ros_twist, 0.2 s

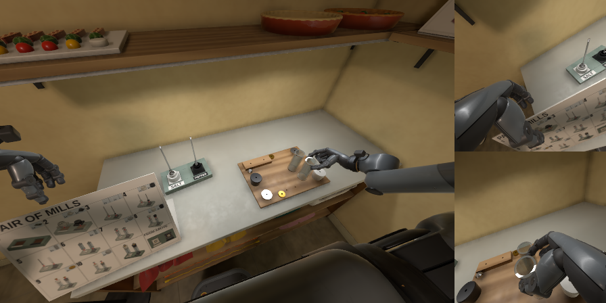R 433 -506 148, 27 71 -65, 90 -43 -11, 25, tips 15 16 123, 26 72 125, 6 44 69, -13 40 61. L 433 355 337, -34 -8 -94, -90 -26 35, 59, tips 17 -9 124, 27 -85 125, 6 -85 125, -16 -85 121. Base. Head -16 47. Camera 127 -23 678, 66 -19 -73, -28 -96 0

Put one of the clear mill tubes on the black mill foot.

right_twist: {linear: {x: 0.064, y: 0.174, z: 0.089}, angular: {x: 0.00, y: 0.00, z: 0.12}}
right_gripper: {position: 0.011}
right_thumb: {thumb_x: 0.000, thumb_y: 0.000, thumb_z: 0.000}
right_index: {index_x: 0.000, index_y: 0.000, index_z: 0.000}
right_middle: {middle_x: 0.000, middle_y: 0.000, middle_z: -0.010}
right_ring: {ring_x: 0.000, ring_y: 0.005, ring_z: -0.010}
left_twist: {linear: {x: 0.000, y: 0.000, z: 0.000}, angular: {x: 0.00, y: 0.00, z: 0.00}}
left_gripper: {position: 0.060}
left_thumb: {thumb_x: 0.000, thumb_y: 0.000, thumb_z: 0.000}
left_index: {index_x: 0.000, index_y: 0.000, index_z: 0.000}
left_middle: {middle_x: 0.000, middle_y: 0.000, middle_z: 0.000}
left_ring: {ring_x: 0.000, ring_y: 0.000, ring_z: 0.000}
cmd_vel: {linear: {x: 0.000, y: 0.000}, angular: {z: 0.00}}
head: {pan: 0.00, tilt: 0.00}
